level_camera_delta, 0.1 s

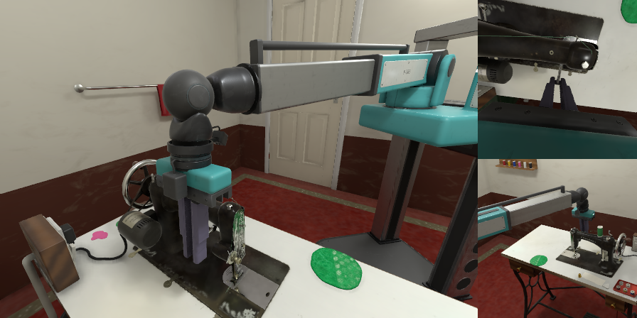R -87 287 304, -5 100 -7, 81 0 -58, 14. Camera 1168, -1 34 94, 100 3 0

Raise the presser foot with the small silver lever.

R499480501500500500487
